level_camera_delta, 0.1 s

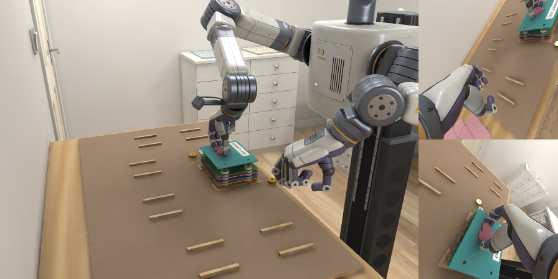R 24 430 969, 2 100 1, -34 0 94, 45, tips 14 14 125, 24 74 125, 6 72 125, -10 43 55, -22 41 51. L 173 372 623, 0 100 0, 97 0 -25, 20, tips 17 -23 107, 17 -71 108, 6 -44 74, -10 -40 66, -21 -39 59. Base. Camera 518, -1 39 92, 100 2 0

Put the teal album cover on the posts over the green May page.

R500503500500500500485t500511499i499496499m500494498r500500500l500500500 L500500500500500500499t500500500i500500500m500500500r500499500l500500500 B500500500
